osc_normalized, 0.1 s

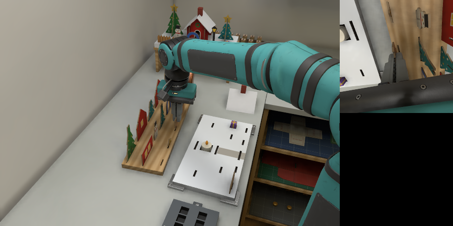R 567 -73 888, 0 0 -100, 82 57 0, 2. Camera -29 444 1497, 62 -51 -60, -64 -77 -1

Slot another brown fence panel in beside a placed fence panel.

[-0.141, 0.000, 0.043, 0.000, -0.001, -0.014, 0.99]
